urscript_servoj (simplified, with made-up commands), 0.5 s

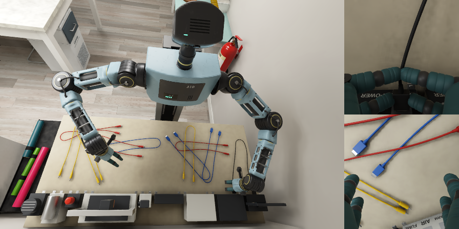R joints 8 78 -25 123 71 -83 -27, 359 -341 101, 1 0 -100, 43 90 0, 112, tips 19 -66 131, 19 66 131, -19 66 131, -19 -66 131. L joints 55 58 -74 80 73 -71 -68, 495 369 25, 3 0 -100, 2 100 0, 0, tips 19 5 108, 19 -7 108, -19 -16 108, -19 15 107. Torso joints 795. Base. Camera 541 -112 984, -46 11 -88, -1 99 13
right: servoj([0.1349, 1.3627, -0.4294, 2.1460, 1.2331, -1.4431, -0.4716])
right: rq_move(0)
right: set_thumb([0.019, -0.066, 0.131])
right: set_index([0.019, 0.066, 0.131])
right: set_middle([-0.019, 0.066, 0.131])
right: set_ring([-0.019, -0.066, 0.131])
left: servoj([0.9540, 1.0101, -1.2936, 1.4035, 1.2782, -1.2404, -1.1953])
left: rq_move(255)
left: set_thumb([0.019, 0.005, 0.108])
left: set_index([0.019, -0.007, 0.108])
left: set_middle([-0.019, -0.016, 0.108])
left: set_ring([-0.019, 0.015, 0.107])
set_torso([0.795])
set_base([0.000, 0.000, 0.0000])

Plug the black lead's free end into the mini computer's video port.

right: servoj([0.1452, 1.3469, -0.4336, 2.1362, 1.2269, -1.4555, -0.4770])
left: servoj([0.9729, 0.9598, -1.2881, 1.3255, 1.2805, -1.2525, -1.2271])
left: set_thumb([0.019, -0.005, 0.099])
left: set_index([0.019, 0.009, 0.094])
left: set_middle([-0.019, 0.001, 0.095])
left: set_ring([-0.019, -0.002, 0.095])
